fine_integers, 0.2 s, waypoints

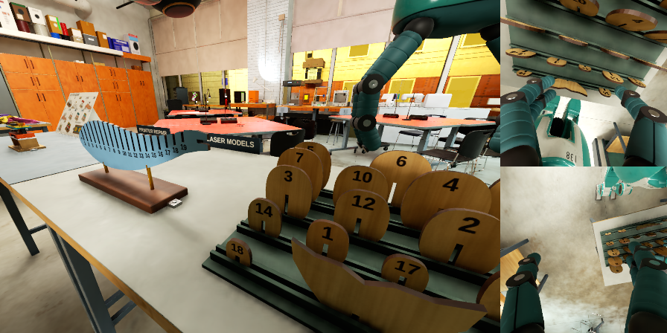R 292 -329 1333, 0 0 -100, 0 100 0, 126, tips 0 -75 146, 12 74 147, -12 74 147. L 427 50 1032, -4 -6 -100, 40 -91 4, 89, tips 0 56 146, 12 -50 147, -12 -50 147. Base. Head 41 20. Camera 178 61 1065, 71 62 -34, 66 -75 0
29151,-32866,133251,7,31370,-16,12610,0,-7488,14559,1151,7363,14674,-1152,7363,14674,42674,4951,103175,30206,6370,-875,8950,0,5639,14600,1152,-5021,14690,-1151,-5021,14690,0,0,0,7194,3491

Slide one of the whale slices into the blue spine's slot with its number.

29148,-32873,133256,7,31370,-21,12610,0,-7487,14560,1152,7360,14675,-1151,7360,14675,42301,5942,102288,29205,9178,-1320,7362,0,4892,14599,1151,-3916,14691,-1151,-3916,14691,-6,-3,1,7181,3494
